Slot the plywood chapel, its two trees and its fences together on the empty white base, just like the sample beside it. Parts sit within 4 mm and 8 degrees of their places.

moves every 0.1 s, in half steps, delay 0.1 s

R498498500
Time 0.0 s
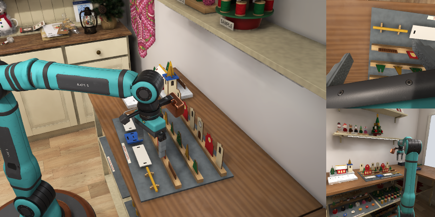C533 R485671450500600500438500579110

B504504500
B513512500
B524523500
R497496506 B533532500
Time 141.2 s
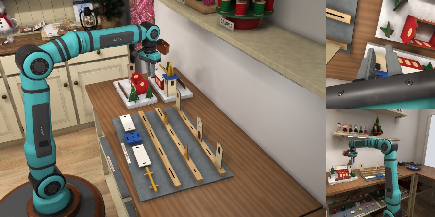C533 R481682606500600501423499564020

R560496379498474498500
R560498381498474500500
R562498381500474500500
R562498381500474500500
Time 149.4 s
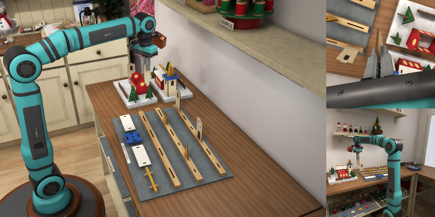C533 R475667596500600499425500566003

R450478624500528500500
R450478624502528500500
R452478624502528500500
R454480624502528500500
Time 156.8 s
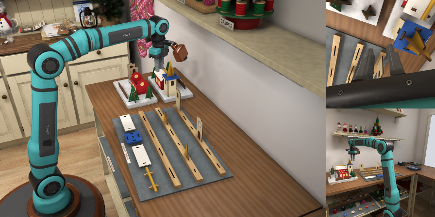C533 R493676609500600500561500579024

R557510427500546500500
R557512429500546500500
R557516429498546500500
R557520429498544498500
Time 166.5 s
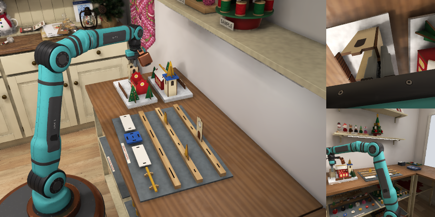C533 R457702664501600499592500538003

R500500496
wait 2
R500498498500500500514
R498498498
hold
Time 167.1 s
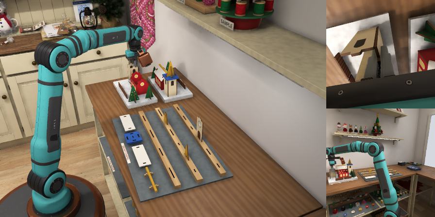C533 R457702664500600500592500538003

hold
hold
hold
hold
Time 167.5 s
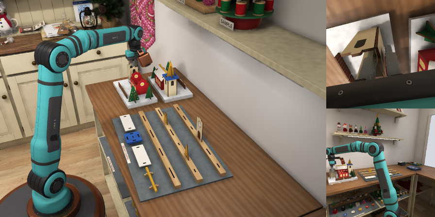C533 R457702664500600500592500538017

hold
R500482498
R500464498
R500438496
R501422494
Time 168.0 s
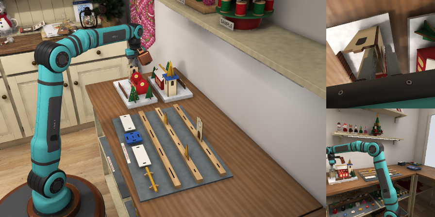C533 R457699664500600500592500538017

R510422479
R520432458
R537448427
R549462404
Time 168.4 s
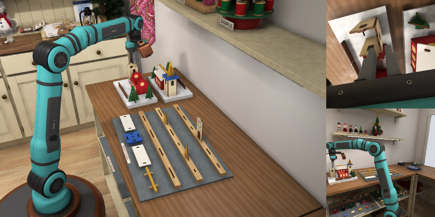C533 R459686660500600500592500538017

R559476389500502500500
R561486385
R562490383500502500500
R562494383500502500503
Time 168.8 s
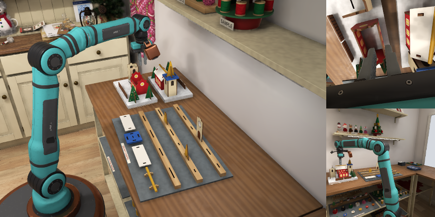C533 R469682641500600500593500537017

R562496383
R562498383
R562498383498502498500
R562496383
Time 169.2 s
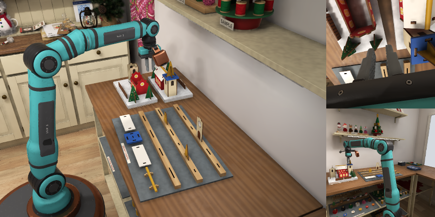C533 R480682620500600500593500537020

R562496383
R564498384500502500500
R561498385
R561496385500502500500
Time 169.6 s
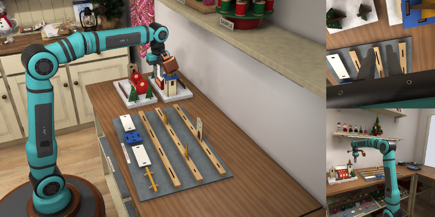C533 R492682600500600500593500536020

R561496385
R562496383498502498500
R561496385
R561496385498502498503
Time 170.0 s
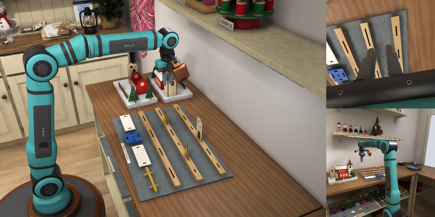C533 R503682579500600501594500535020

R561496385498502500500
R561498385
R561498385498502500500
R559498385
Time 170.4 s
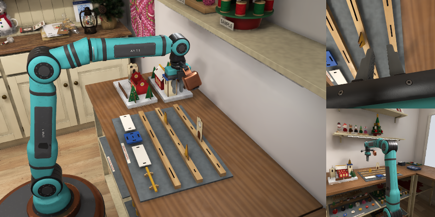C533 R514682559500600500594500534023

R559498385
R559498385500502498500
R561500387
R559504389498504500500
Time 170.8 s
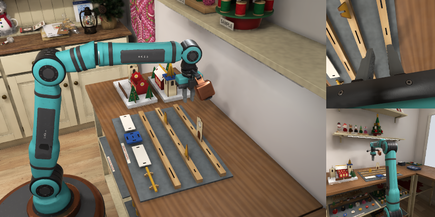C533 R524682541500600500594500533023

R552508403498502500500
R542514418
R527518446
R513522471
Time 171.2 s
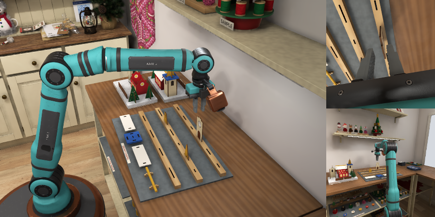C533 R534684522500600500595500532023

hold
R498506498
hold
hold
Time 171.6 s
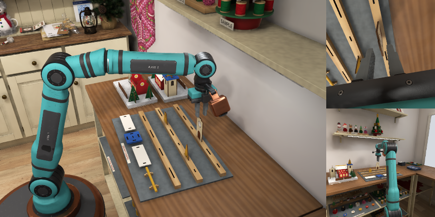C533 R536687519500600500595500532023

hold
R496496502
R496496504
R496496504
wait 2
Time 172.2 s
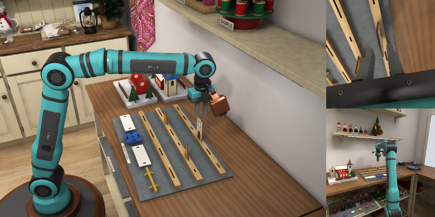C533 R536687520500600500595500532023

R496512502
R496530502500502500500
R496552502
R496564500
R496560500
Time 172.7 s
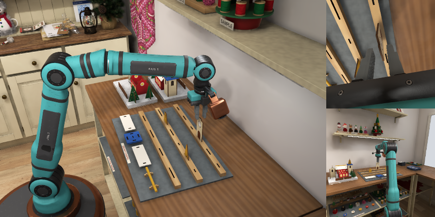C533 R535692520500600500595500531023

R496548500
R496526500
R498510500
R498500500
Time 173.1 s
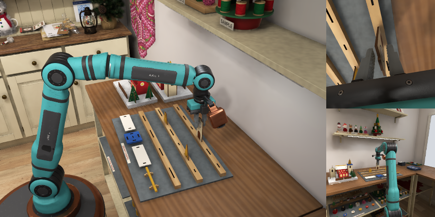C533 R535701520500600500595500531023

R498498500500500500477
hold
hold
hold
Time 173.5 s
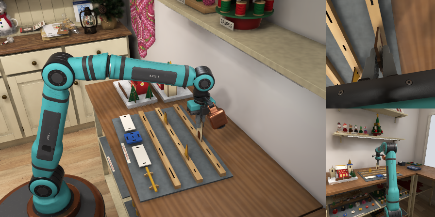C533 R535702520500600500595500531004

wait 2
R496482502
R496468502
R491454507
R486450519
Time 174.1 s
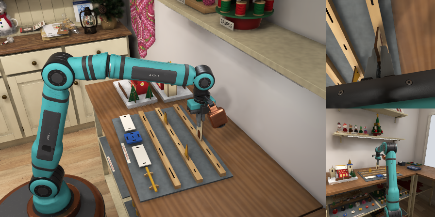C533 R535700520500600500595500531003

R470450543
R455450566500498500500
R442452585
R432452596
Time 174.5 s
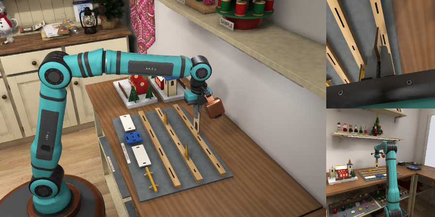C533 R531691526500600500595500531003

R430454602
R428456603502498500500
R430458604
R430460604
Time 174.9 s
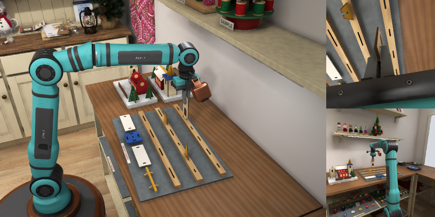C533 R521684541500600499595500532003

R430460604500498500500
R428460603
R428460603
R428460603502498500500
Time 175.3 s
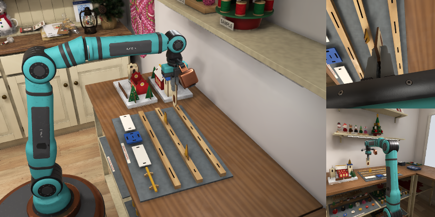C533 R507677562500600499594500533003

R427462605
R427462605502498500500
R427462605502498500500
R428464603
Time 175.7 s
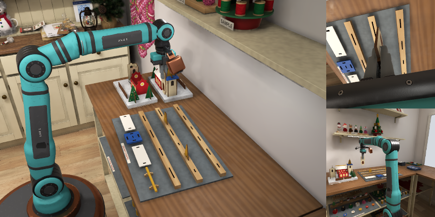C533 R495670581501600500594500534003

R430466604
R429468606500498500500
R429470606
R427472607502496502500
